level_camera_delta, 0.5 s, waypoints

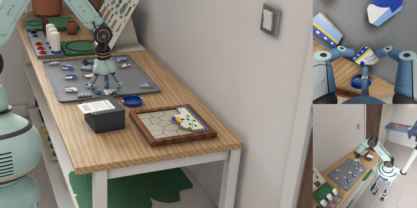R -167 798 1815, 7 100 6, 83 -9 56, 52, tips 0 -34 135, 29 18 135, -29 17 135. Base. Camera 813, 2 42 91, 100 -4 0

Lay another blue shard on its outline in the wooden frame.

R500504500500500500491t500506498i496497497m504498497 B500500500
